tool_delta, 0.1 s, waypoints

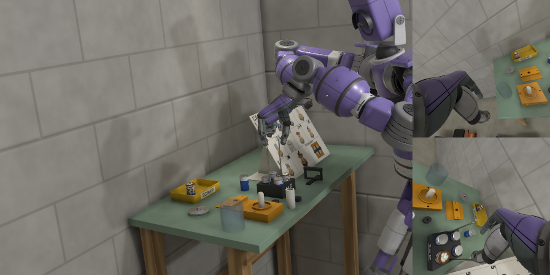R 202 436 1708, -1 94 33, -100 2 -8, 28, tips 15 17 124, 15 77 125, 7 43 74, -10 40 66. L 156 347 1334, -1 100 1, 98 1 -21, 20, tips 15 -23 124, 15 -72 126, 6 -43 74, -10 -41 66. Base. Camera 643, -2 23 97, 99 11 0

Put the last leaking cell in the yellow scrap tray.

R497480486499482502499t500500500i500500500m500500499r500500499 L500501500501499500499t500500500i500500500m500500500r500500499 B500500500
